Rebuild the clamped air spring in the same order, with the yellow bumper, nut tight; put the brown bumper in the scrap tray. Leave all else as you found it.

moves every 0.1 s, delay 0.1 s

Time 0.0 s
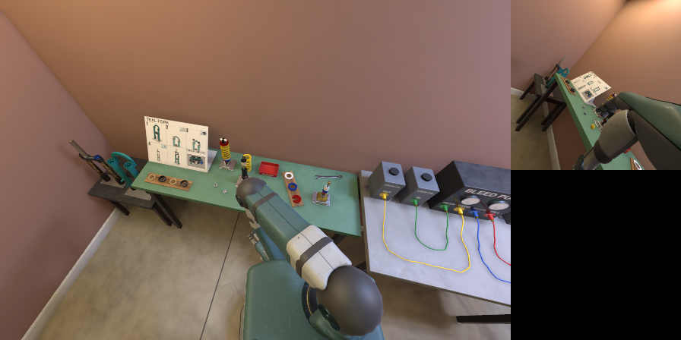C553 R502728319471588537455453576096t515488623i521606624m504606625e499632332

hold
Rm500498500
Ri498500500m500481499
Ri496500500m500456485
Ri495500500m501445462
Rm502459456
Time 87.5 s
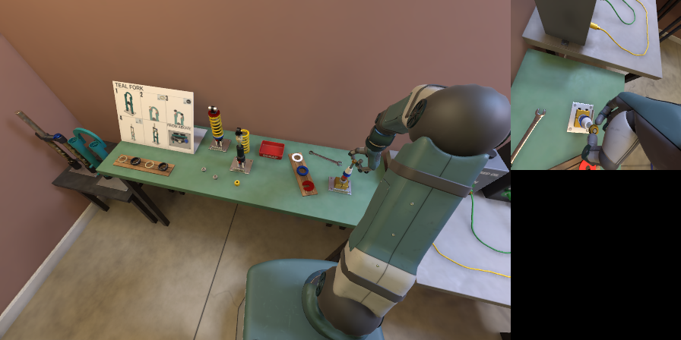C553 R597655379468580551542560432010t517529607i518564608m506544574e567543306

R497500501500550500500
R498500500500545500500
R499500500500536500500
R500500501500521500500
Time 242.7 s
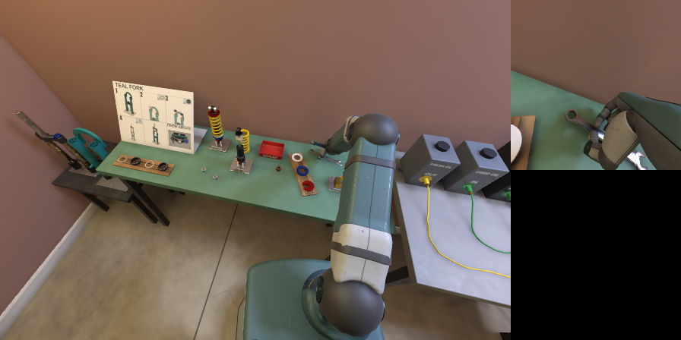C553 R585695424480598507554506584001t518534606i519556607m507544567e567577337

R500485500i500498500
R500485500
R500487500t500503498i500497499
R500492500i501496498
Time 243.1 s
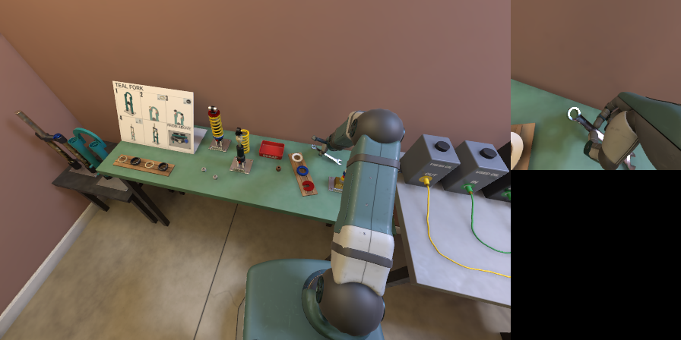C553 R585689424480598507554505584001t518534607i519556608m507544565e566573335

Rt501504498m500501499
Rt501505497i501495497m500501498
hold
Rt501506497i501494497
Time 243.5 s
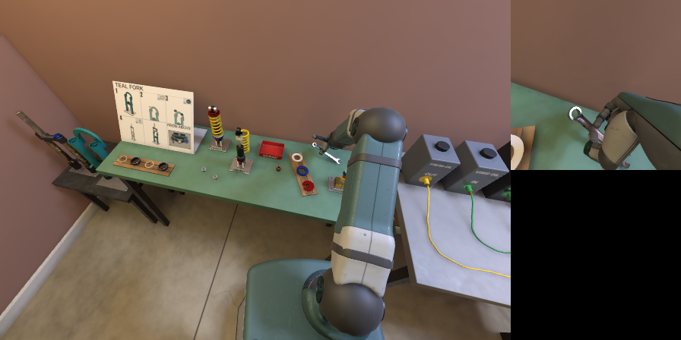C553 R585687424479598507554506584002t518534607i519556607m507545564e566572335

R500495500m500500499
R500490500
R500487500t500507496
R501487500
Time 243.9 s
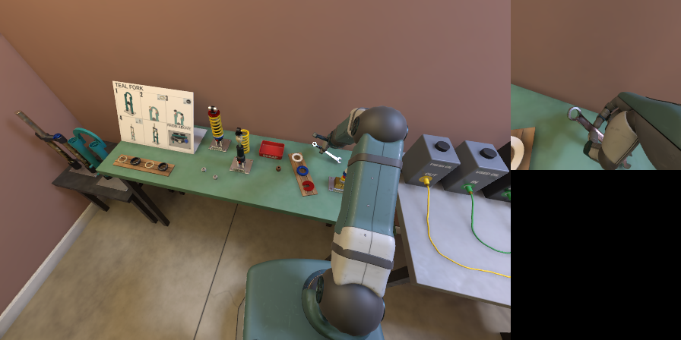C553 R585685424479598507554506584002t518534607i519555607m507545563e565570333

R501488500
R500490500
R500493500
hold
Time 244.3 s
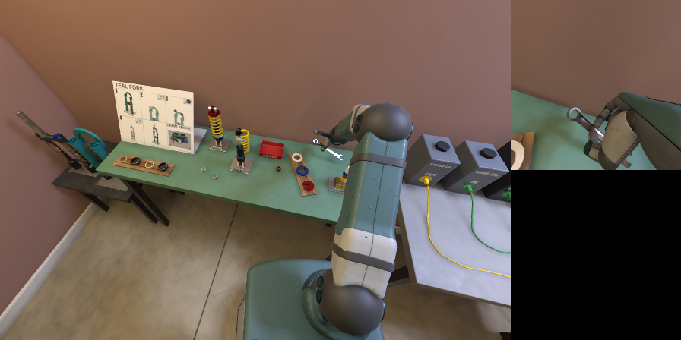C553 R585680424479598507554505584002t518534607i519555607m507545563e565568332

hold
hold
hold
R499492493499497498500
R497482486498494496500
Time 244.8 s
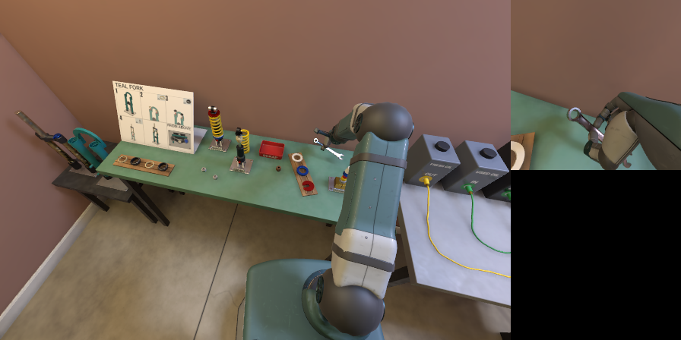C553 R585680423480598506554506584002t518534607i519555607m507545563e565566331

R495472478496491495500
R494465473494489494500
R494461471494487493500
R493459469494487493500
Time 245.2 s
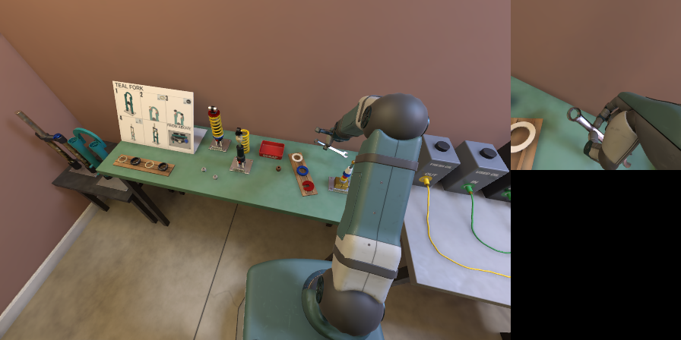C553 R583667413488599498542507591002t518534607i519555607m507545563e562553321

R493459468493486493500
R492460468493486493500
R492463466493485493500
R491469462492483492500
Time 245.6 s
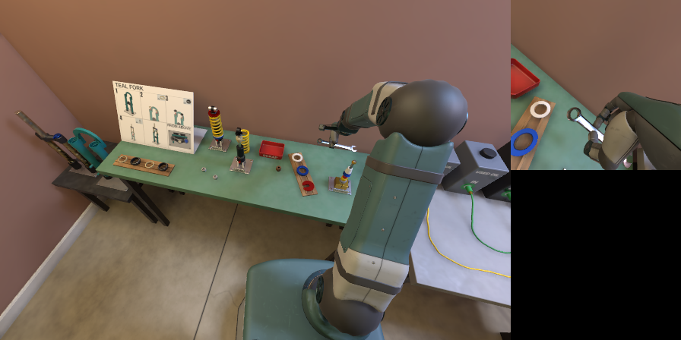C553 R580650399500599488523511597002t518534607i519555607m507545563e557541306

R490481456491480492500
R489492452490478491500
R489499450490477491500
R489500449491476492500
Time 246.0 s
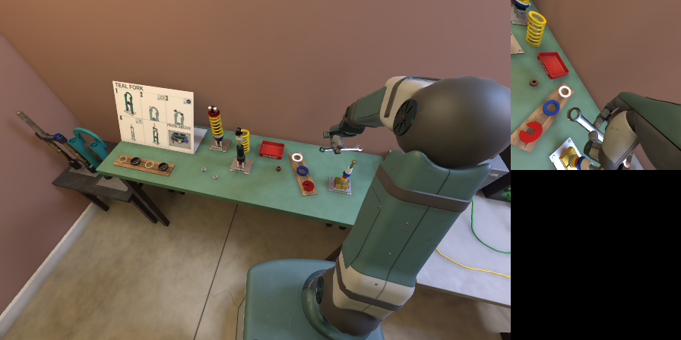C553 R576643380517596479496522597002t518534607i519555607m507545563e553534292

R489501448491476492500
R490502449491476493500
R491509454492478494500
R493517462493481495500
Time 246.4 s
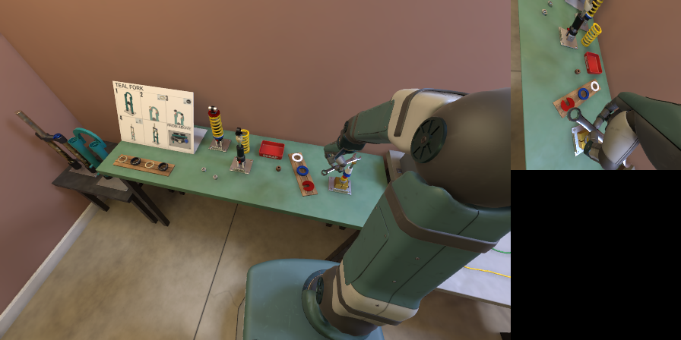C553 R572644358536590477466536587002t518534607i519555607m507545563e549530279

R500524483495489497500
R507526505
R511519516499500499500t501506496i501496498
R511509515500500499500
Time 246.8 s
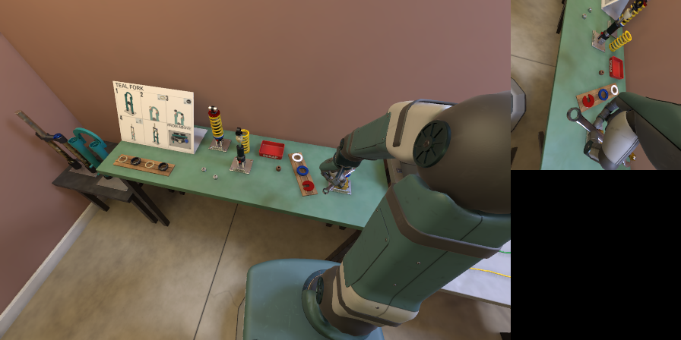C553 R573654353543588477456542580002t518534607i519555607m507545563e551532286

R506502508
hold
hold
hold
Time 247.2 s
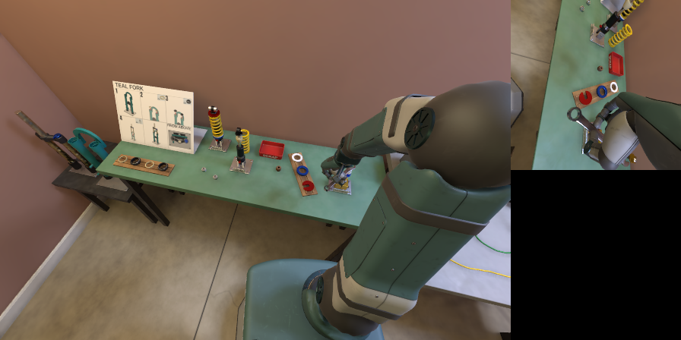C553 R575655357543587478457542580001t518534607i519556607m507545563e552532288

hold
R501500501501500500500
R502500502
R503500503501500500500
R503499503
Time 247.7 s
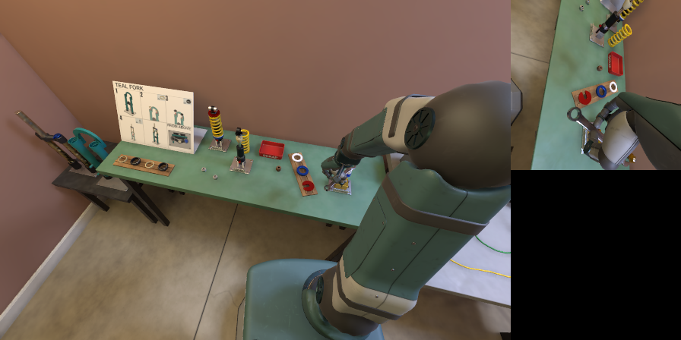C553 R576655357543587478457541580001t518534607i519556607m507545563e552532289

R502499503501500500500
R502500503
R502500503
R502500503
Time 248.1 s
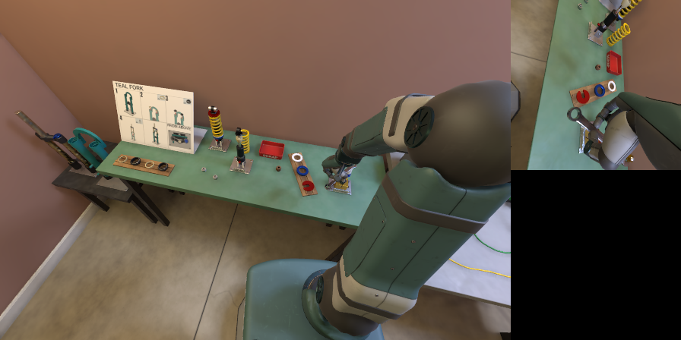C553 R577655359544587479457541581001t518534607i519556607m507545563e553533290

R502500502
R502500502
R502500503501500500500
R502501504
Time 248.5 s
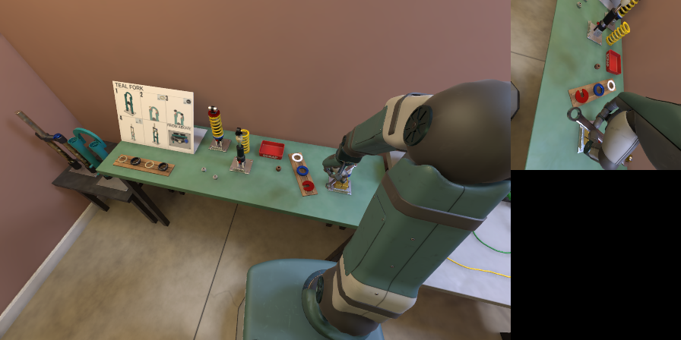C553 R578655360544587479457541581001t518534607i519556607m507545563e553533290

R502501503500500500500
R502500503
R503500503
R503500503
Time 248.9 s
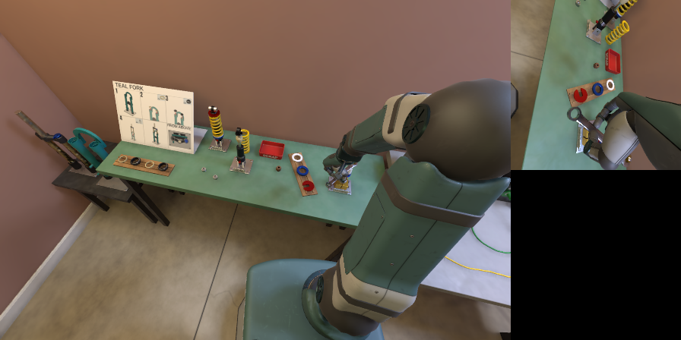C553 R578655361544587479457541581001t518534607i519556607m507545563e554534292

R503500503
R500500500
hold
hold
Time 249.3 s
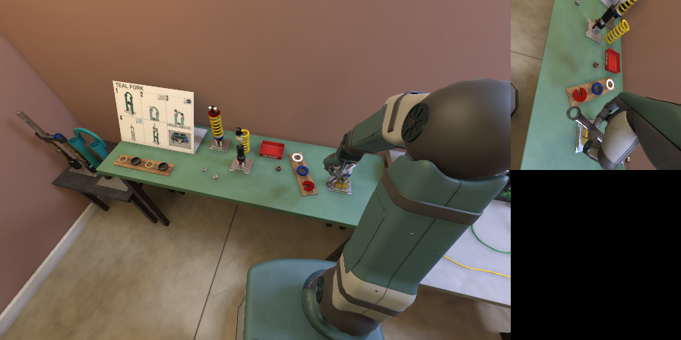C553 R579656361544587479457541581002t519534607i519556607m507545563e554534292

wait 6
Rt500507496
hold
hold
R501500499
R501500499500499499500
R501501499500498499500
R501501499500498499500
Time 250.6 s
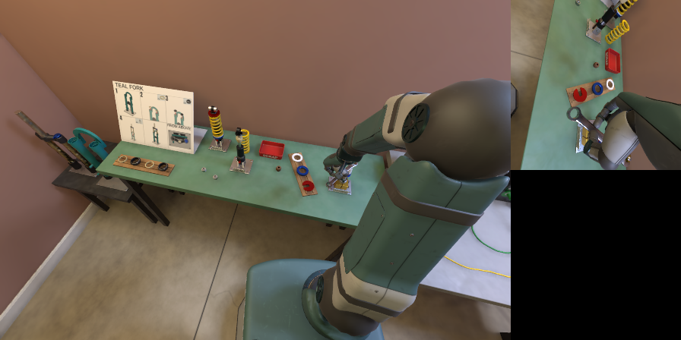C553 R579656361545587480457541580001t518534607i519556607m507545563e554534292

hold
R502500501
hold
R502500503
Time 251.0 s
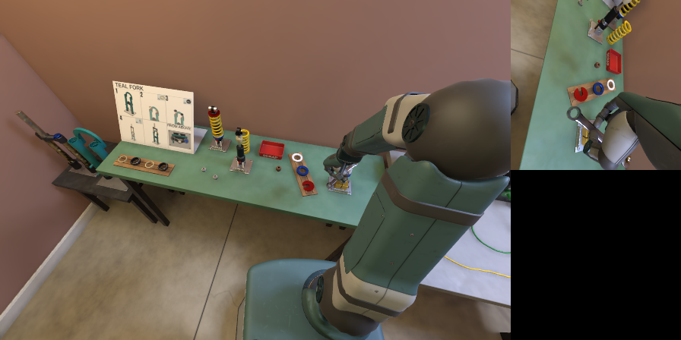C553 R579656361545587480456541580002t519534607i519556607m507545563e554534292

R503500503
R500500500
hold
hold
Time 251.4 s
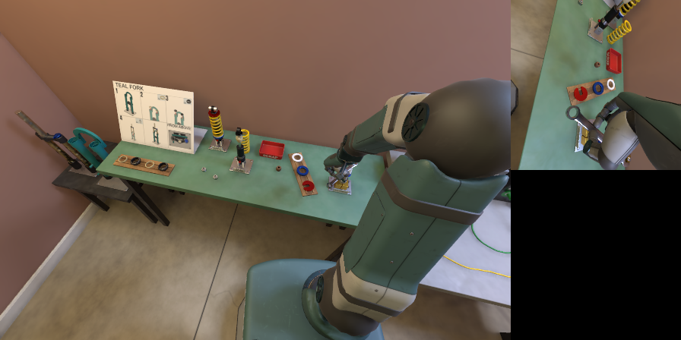C553 R579656361545587480456541580001t518534607i519556607m507545563e554534292

hold
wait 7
R500499500500501500500
R499499502500503501500
R497498504499505502500
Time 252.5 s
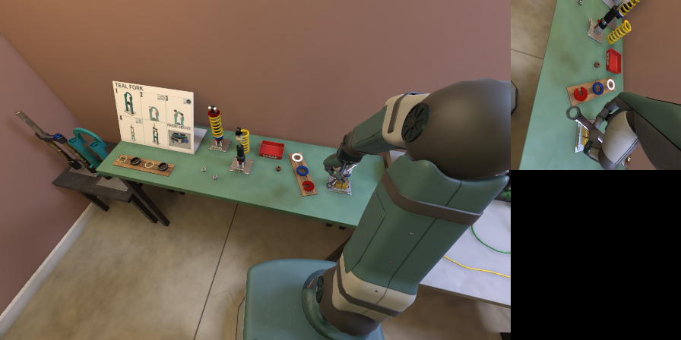C553 R579656361545587480457541580001t518534607i519556607m507545563e554534292

R496498505499505502500
R498498504500504502500
R500500502
R501500502
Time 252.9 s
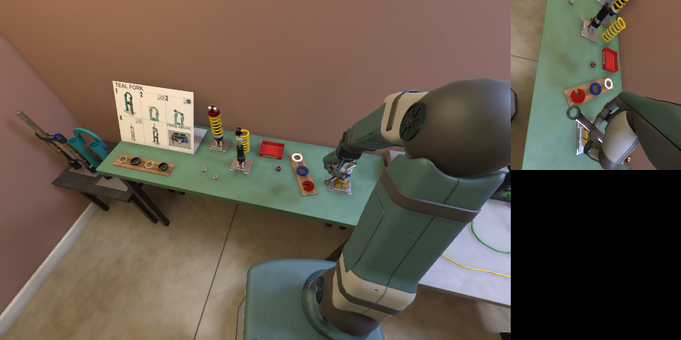C553 R578655363541588476461540583001t518534607i519556607m507545563e554534293

R501500503500500500500
R502500502
R502500502
hold
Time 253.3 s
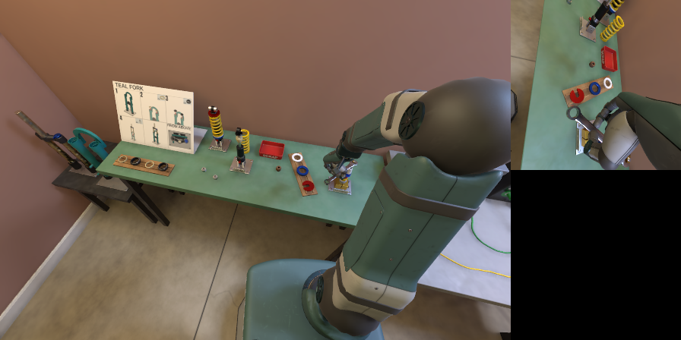C553 R579656364541588476461540583001t518534607i519556607m507545563e554535294

hold
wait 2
Rt501508495i500496499
hold
hold
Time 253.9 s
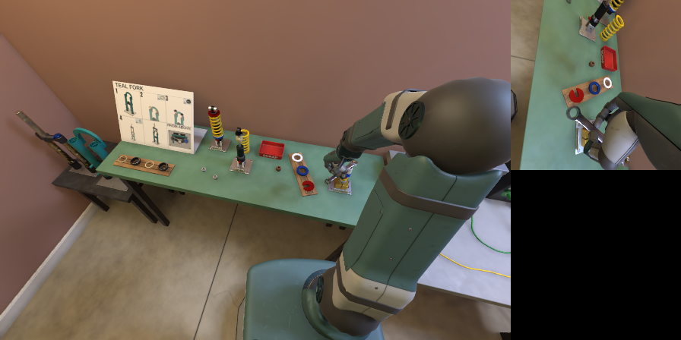C553 R579656364541588476461540583001t518534607i519556607m507545563e554535294

R498497505499505502500
R496494509498511504500
R495494511498514505500
R496494512498514505500
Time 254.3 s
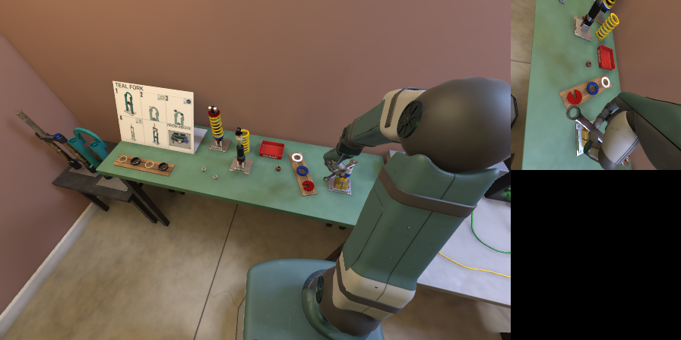C553 R577654366534589471468540586002t518534607i519556608m507545563e554535296

R496494513498514505500
R496494514498515505500
R497495515498515505500
R498495515498514504500
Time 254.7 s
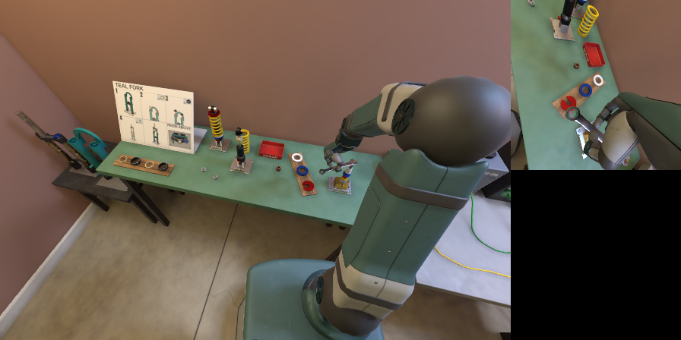C553 R575652370520590462484541590002t518534607i519556608m507545563e555537300

R499495514498514504500
R500495513498512503500
R500496510499507502500
hold
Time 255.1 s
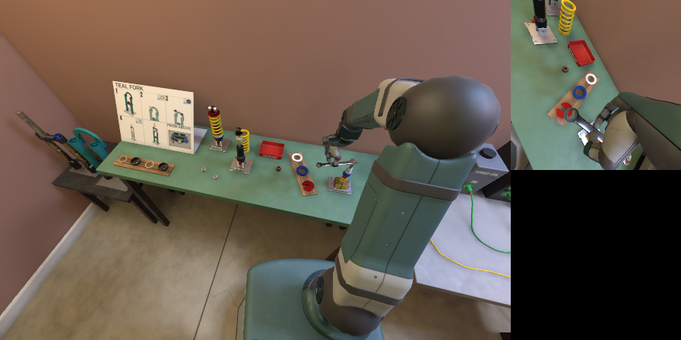C553 R574651374508590456498544590002t518533608i519555608m507545563e556539303

R501497504501501500500
hold
hold
R500498504
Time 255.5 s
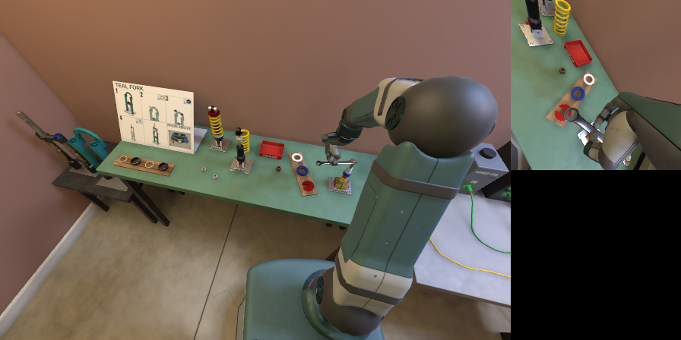C553 R574651375508590457499543590002t518533608i519555608m507545563e556539303

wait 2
R501498504500501500500
R501497505500502500500
hold
R501498504500501500500
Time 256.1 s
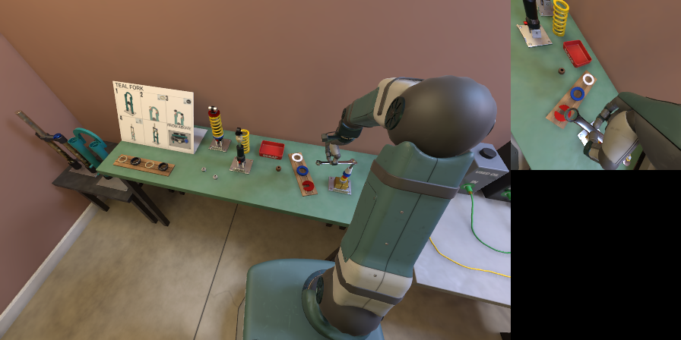C553 R574651375507590456500544590002t518533608i519555608m507545563e556539303

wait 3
R501497504500501500500
R501497505500502500500
hold
hold
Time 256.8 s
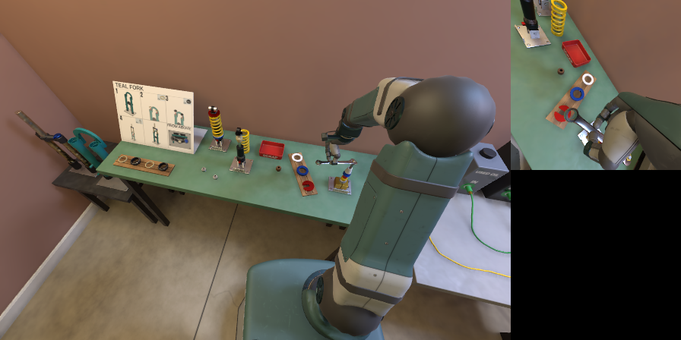C553 R574651375506590456501544590002t518533608i519555608m507545563e556539304

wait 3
R501497505500501500500
R501497506500502500500
hold
hold
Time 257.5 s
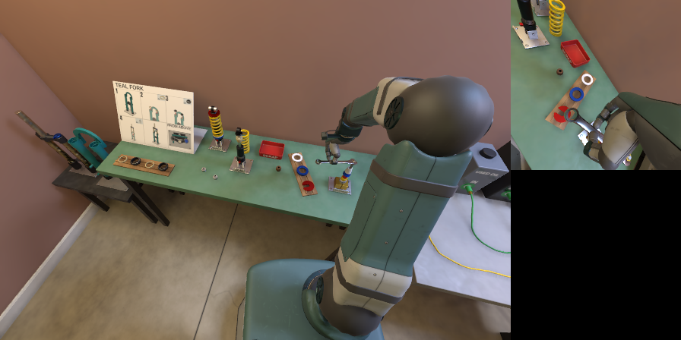C553 R574651376505590456502544590002t518533608i519555608m507545563e556539304

hold
hold
hold
R501497504500501500500
R501497505500502500500
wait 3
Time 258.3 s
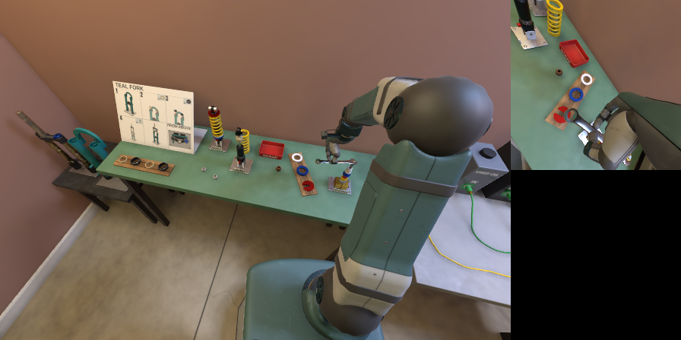C553 R574651376504590456503544590002t518533608i519555608m507545563e556539304

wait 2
R501498502501497499500
R501499499501494498500
R501499497501493498500
R501500495501493498500
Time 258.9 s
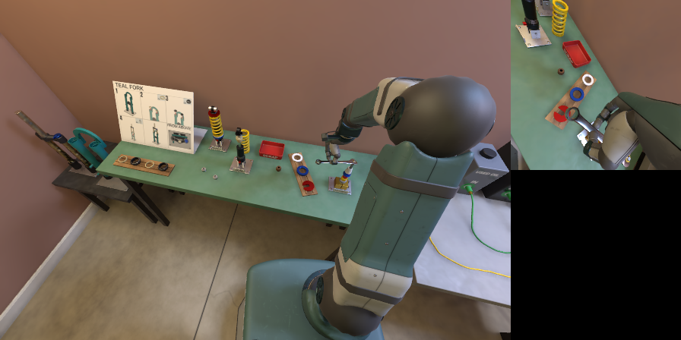C553 R574651375508590457498543590002t518534607i519556608m507545563e556539303

hold
hold
hold
hold
hold
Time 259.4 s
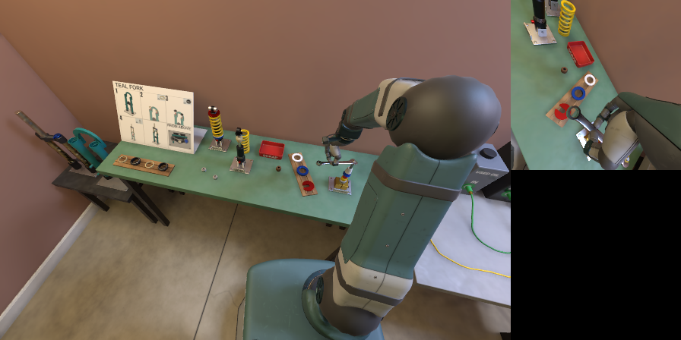C553 R574651374511590458495543590002t518534607i519556608m507545563e556538302

R494499497499500500500
R488498494499500501500
R482496491
R478495490500500501500
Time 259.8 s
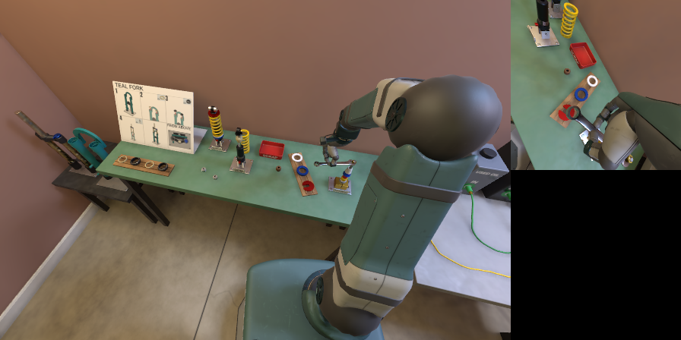C553 R570650372510590457494543590002t518534607i519556608m507545563e554537300

R478495490499500501500
R480495491
R488497494
R495499498500500500500
